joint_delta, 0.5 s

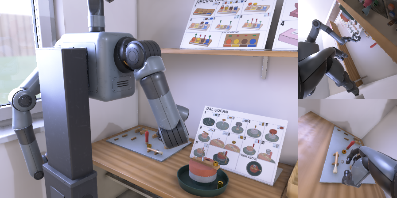R joints 2 26 -37 108 43 -60 -32, 427 -46 87, -2 5 -100, 36 93 4, 10, tips 18 27 107, 25 63 108, 6 44 74, -13 40 66. L joints -53 13 -20 63 -9 103 -91, 91 265 114, 88 34 32, -28 93 -22, 96, tips 17 13 122, 29 -106 123, 6 -107 125, -18 -107 121. Torso joints 851. Base. Camera -547 -792 614, 73 64 -23, 66 -75 0

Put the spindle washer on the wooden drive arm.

R612435428352553517399502t499499501i500503500m500500502r500500501 L500500500500500500499500i500500500m500500500 B500500500
